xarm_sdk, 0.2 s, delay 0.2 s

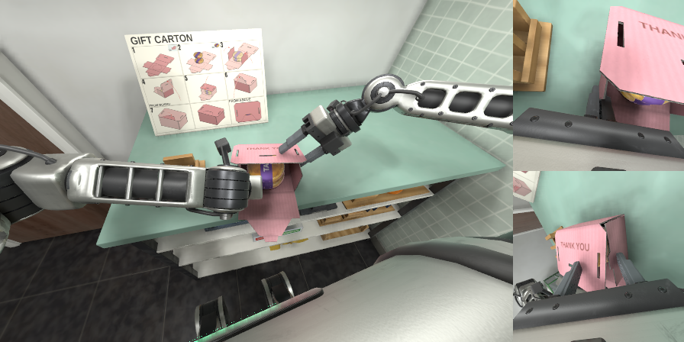R 376 -214 887, 20 64 -74, -22 -71 -67, 64. L 373 -65 818, 55 -17 -82, -29 -96 0, 1. Base. Head -19 50. Camera 113 -25 1195, 61 -21 -77, -32 -95 0
right.set_servo_cartesian([375.7, -213.9, 886.9, -137.8, 0.0, -17.0])
right.set_gripper_position(496)
left.set_servo_cartesian([373.5, -65.1, 817.6, 180.0, -35.1, -16.9])
left.set_gripper_position(8)
base.move(0.0, 0.0, 0.0)
head.move(-18.9, 50.0)

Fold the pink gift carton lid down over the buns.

right.set_servo_cartesian([376.5, -214.0, 886.1, -137.8, 0.1, -17.0])
right.set_gripper_position(339)
left.set_servo_cartesian([374.0, -64.8, 816.5, 180.1, -35.1, -16.7])
left.set_gripper_position(0)
base.move(-0.2, 0.0, 0.0)
